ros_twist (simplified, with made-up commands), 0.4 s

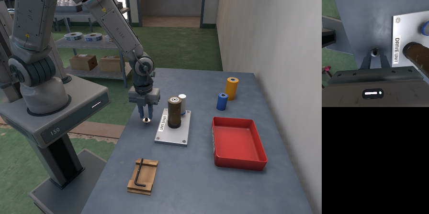R 405 185 43, 0 0 -100, 94 34 0, 26. Camera 792 -283 523, -45 67 -59, 84 54 -3

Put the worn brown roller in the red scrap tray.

twist: {linear: {x: 0.041, y: 0.012, z: 0.218}, angular: {x: 0.10, y: -0.15, z: -0.63}}
gripper: {position: 0.026}
